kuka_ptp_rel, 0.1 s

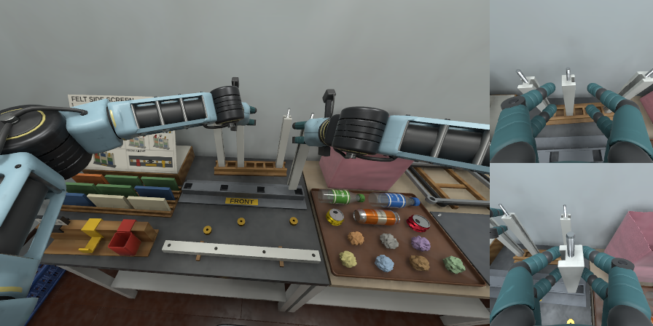R joints 118 51 -107 121 -128 64 -12, 576 -146 320, 83 8 -55, 9 -100 0, 24, tips 19 -20 129, 19 20 130, -19 20 130, -19 -20 130. L joints 105 25 -99 89 -131 65 -15, 674 62 312, 83 -3 -55, -3 -100 0, 44, tips 19 30 131, 19 -31 131, -19 -31 131, -19 31 131. Torso joints 669. Base. Head 4 42. Camera 138 5 595, 73 5 -68, 7 -100 0

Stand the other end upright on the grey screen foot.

R: PTP_REL {A1 0.41, A2 -0.18, A3 -0.45, A4 0.03, A5 0.03, A6 -0.04, A7 0.43}
R: GRIP(8.6)
L: PTP_REL {A1 0.04, A2 -0.47, A3 0.11, A4 -0.47, A5 0.33, A6 0.66, A7 0.17}
